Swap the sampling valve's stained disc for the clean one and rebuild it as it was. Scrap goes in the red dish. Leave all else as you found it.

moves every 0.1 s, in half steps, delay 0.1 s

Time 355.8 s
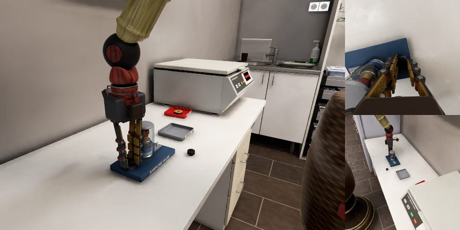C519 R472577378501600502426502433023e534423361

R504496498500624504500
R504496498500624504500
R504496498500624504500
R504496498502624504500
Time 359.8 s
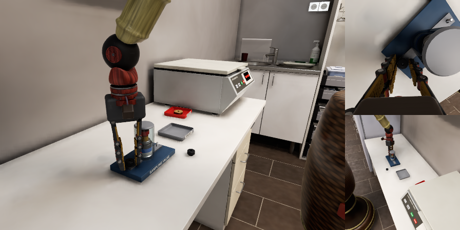C519 R472577378501600502591498541030e535424361

R504496500500376496500
R502496498500376496500
R502496498498376496500
R504496498498376496500
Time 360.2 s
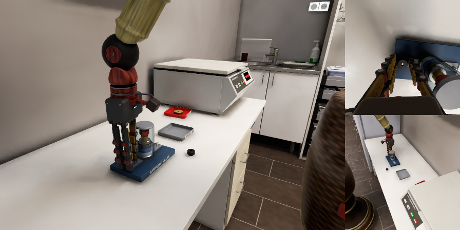C519 R472577378502600503525497597030e535424361

R502496500498376498500
R502496500498376498500
R502496500498376498500
R502496500500376498500
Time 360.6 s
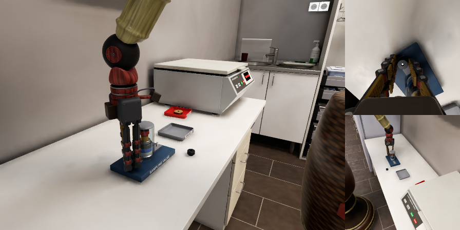C519 R473577378501600502440499580030e534424361

R502496500500376498500
R502496498500376496500
R502496498498378496500
R502496500498378496500
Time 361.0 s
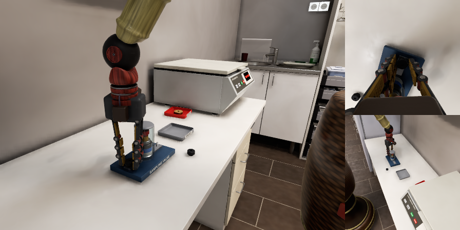C519 R472577378501600503400501503030e534424361

R504496500498376498487
R504496500500376498500
R504496498500384498500
R502496498500426498500
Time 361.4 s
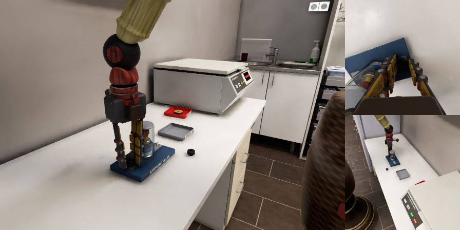C519 R473577378501600502434502425030e534424361

hold
R502496500500496500500
hold
R502496500500500500492
